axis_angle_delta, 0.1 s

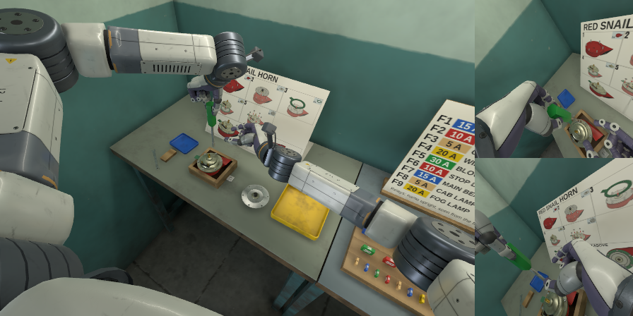R 601 266 168, -4 95 -31, 100 4 0, 23, tips 15 21 124, 15 73 125, 7 44 74, -10 40 66, -21 39 59. L 596 332 252, -1 4 -100, -45 -89 -4, 12, tips 15 -27 124, 16 -63 125, 6 -45 63, -10 -43 56, -22 -41 51. Base. Head 24 48. Camera 122 32 646, 61 27 -74, 41 -91 0

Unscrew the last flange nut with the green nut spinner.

right position: -0.1 0.5 1.7; thumb: 0.0 0.0 0.0; index: 0.0 0.0 0.0; middle: 0.0 0.0 -0.1; ring: 0.0 0.0 0.0; little: 0.0 0.0 0.0
left position: 0.0 -0.1 0.6; rotation: 0.03 0.00 -1.00 4.1; gripper: 0.0; thumb: 0.1 -1.3 -0.3; index: 0.2 1.2 -0.4; middle: 0.0 0.0 0.0; ring: 0.0 0.1 0.0; little: 0.0 0.0 0.0
base: 0.0 0.0 0.0
head: -0.1 0.0
